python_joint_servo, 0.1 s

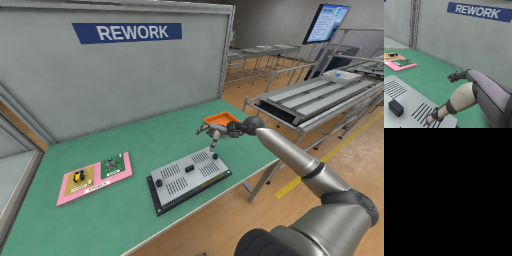R joints 136 103 56 114 -66 -51 10, 448 -274 943, 11 60 -79, 97 10 21, 81, tips 13 -11 103, 20 89 104, 5 90 105, -9 34 56. Torso joints 651. Base. Camera 126 -43 1335, 68 -36 -63, -47 -88 0
arm.servo_j([2.380, 1.793, 0.981, 1.991, -1.150, -0.891, 0.172])
arm.gripper.move(0.081)
arm.move_thumb(0.013, -0.011, 0.103)
arm.move_index(0.020, 0.089, 0.104)
arm.move_middle(0.005, 0.090, 0.105)
arm.move_ring(-0.009, 0.034, 0.056)
torso.move(0.651)
base.move(0.000, 0.000, 0.000)

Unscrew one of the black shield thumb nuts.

arm.servo_j([2.397, 1.754, 1.016, 1.988, -1.369, -0.927, 0.310])
arm.move_thumb(0.013, -0.010, 0.103)
